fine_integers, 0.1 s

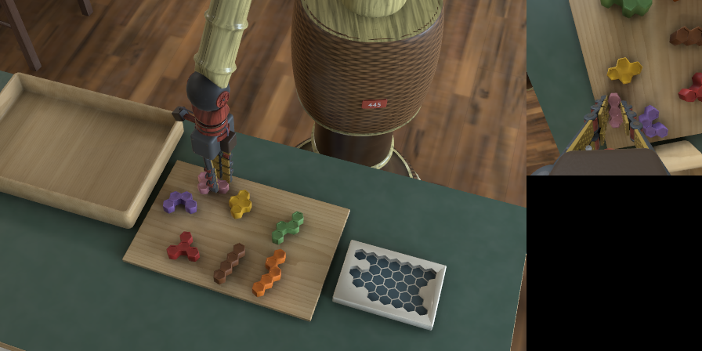R 433 -381 41, 1 0 -100, 85 -53 1, 24. Camera 1428 -314 1350, -61 2 -80, 5 100 -1
43322,-38148,4058,27494,15181,144,2409

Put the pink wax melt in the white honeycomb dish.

43333,-38138,4767,27487,15176,146,1621
